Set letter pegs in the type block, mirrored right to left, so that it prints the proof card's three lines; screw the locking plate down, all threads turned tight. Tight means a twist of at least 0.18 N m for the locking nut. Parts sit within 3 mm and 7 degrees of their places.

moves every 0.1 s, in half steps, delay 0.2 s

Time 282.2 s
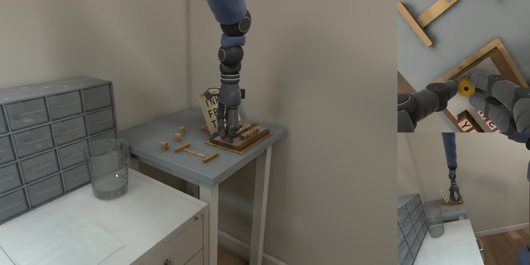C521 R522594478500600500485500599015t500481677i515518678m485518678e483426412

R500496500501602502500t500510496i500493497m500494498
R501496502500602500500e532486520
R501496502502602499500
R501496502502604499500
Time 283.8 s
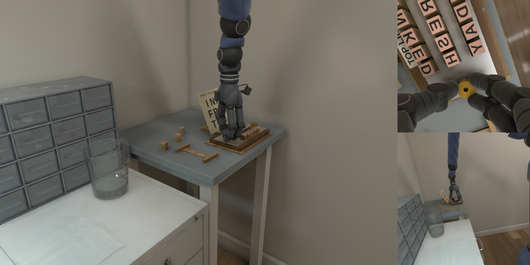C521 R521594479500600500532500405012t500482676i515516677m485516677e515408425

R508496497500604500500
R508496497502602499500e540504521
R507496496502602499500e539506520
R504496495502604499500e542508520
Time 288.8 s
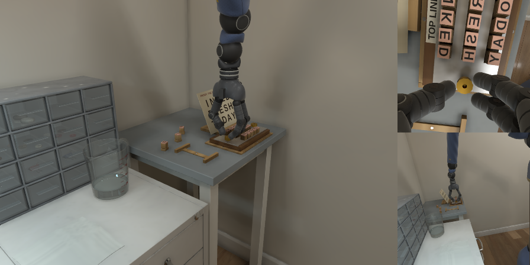C521 R521591479500600500587500451022t500478676i515522678m485521678e508409421

R504498495497396499500
R502498496500396500500e458534491
R504496495500398500500
R505496497498398501500
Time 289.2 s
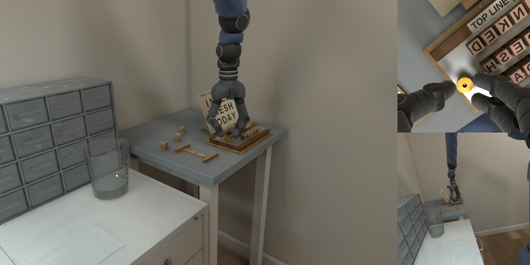C521 R521591478501600500596499526022t500478676i515522678m485521678e499413418

R505498497498396501500e465538494
R506498498500396500500
R504498499500398500500
R504498499497400499500
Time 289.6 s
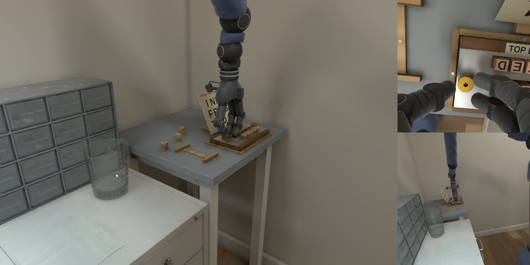C521 R522591478500600500551499586022t500478676i515522678m485521678e490418414

R506500498497404499500
R504504499500420500500e477538501
R504508499500440500500
R503510498500466500500
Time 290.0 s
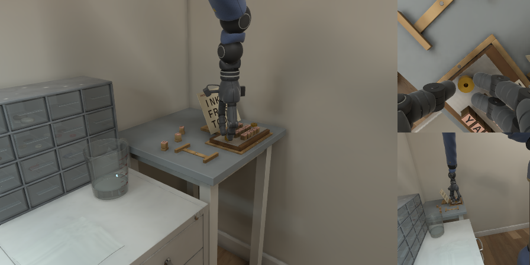C521 R522592478500600500481500598022t500478676i515522678m485521678e483424412

R503508498498486501500
hold
hold
hold
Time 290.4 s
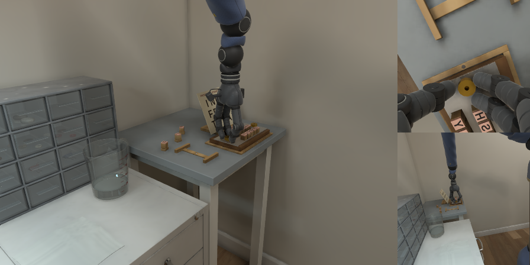C521 R522594478500600500460500592022t500478676i515522678m485521678e481428412

Rt500504500i500496500m500496500
R500498500501502502500
R500498500501510502500i500496500m500496500
R502498499500520500500t500503500i500502500m500496500
R502498499500542500500t500502499i500498499m500498499
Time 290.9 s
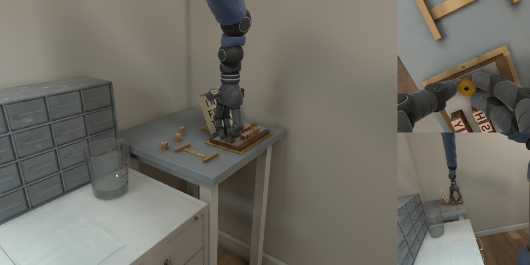C521 R522594478500600500461500592017t500480676i515520678m485519678e481428412

R502498499500564500500t500506497i500495498m500496498
R500498500503582501500t500508497i500492498m500494498e524488515
R500496500503594501500t500509497i500492498m500494498
R500496500501600502500
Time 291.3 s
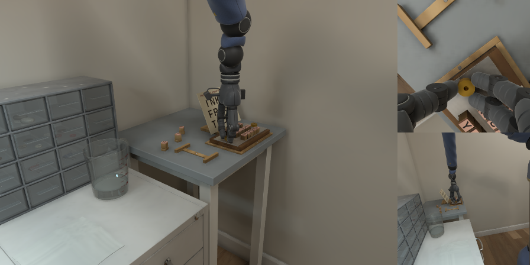C521 R522594478500600500490500599014t500481676i515519678m485517678e484425413

R498496501500602500500t500510497e535484520
R501496502500604500500
R501498502503604501500
R501498502503604501500
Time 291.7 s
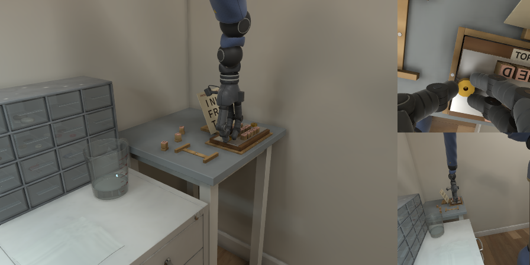C521 R521594478500600500566500575013t500482676i515517678m485516677e492419417

R502496503502602499500e536490522
R502498503500604500500
R504498502501604502500
R505498504503604501500e541494523
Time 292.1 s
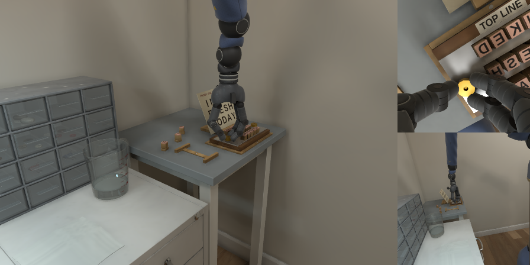C521 R521594478500600500598500518012t500482676i515517678m485516677e499415419

R507498503502604499500
R506496501502604499500
R506496501500604500500
R507498500500604500500e541500523
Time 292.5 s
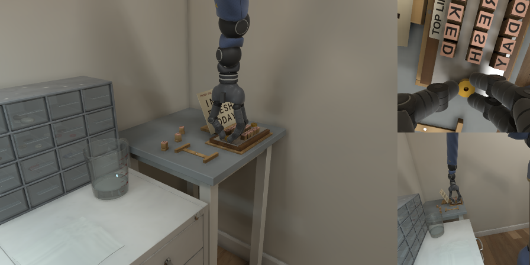C521 R521594479500600500583500444012t500482676i515517678m485516677e508411423

R507498500502602499500
R507496500502604499500
R509498499503606501500
R508498497501604502500
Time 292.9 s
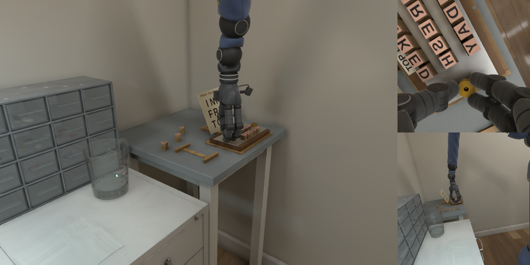C521 R521594479500600499511499401012t500482676i515517678m485517677e521407427

R508498497500604500500e543506522
R507498496500604500500
R505498497502602499500
R504498495502604499500
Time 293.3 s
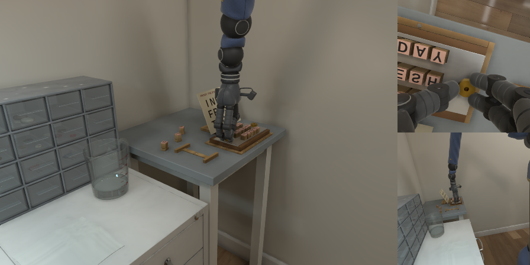C521 R522594479499600499446499416012t500483676i515517678m485517678e529406430

R504498495500604500500
R504498495501604502500e545512521
R502498496501602502500
R499498496502604499500m500492498
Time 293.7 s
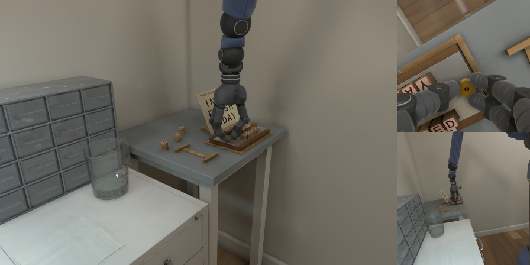C521 R522594479500600500403500478012t500483676i515517678m485517678e540405433

R501498497500604500500
R501498497500604500500
R501498497500604500500e539522520
R499498498502594499500
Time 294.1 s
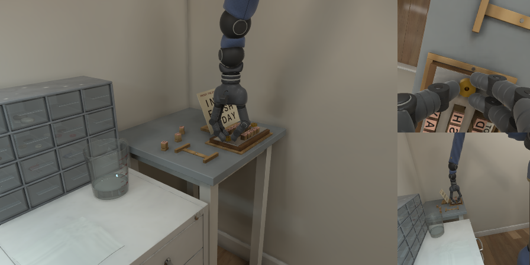C521 R522594478499600500414500552012t500483676i515518678m485517678e551406436

R500498500502556499500
R502498499
R502498499500502500500
hold
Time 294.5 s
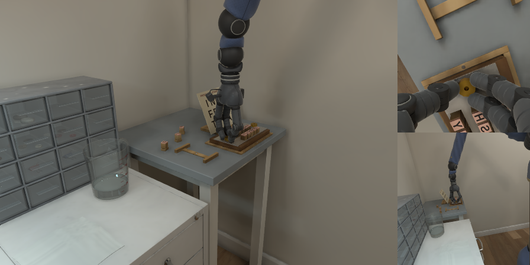C521 R522594478500600500461500592012t500483676i515517678m485516678e559408439

R502498499
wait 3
Rt500507497i500494498m500495498
R503498501t500503499i500498499m500498499
Rt500499500i500501500m500501500
R503496501500496500500t500498500i500502500m500502500
R503492501500482500500t500497500i500503500m500503500
R502486499500464500500i500503500m500503500
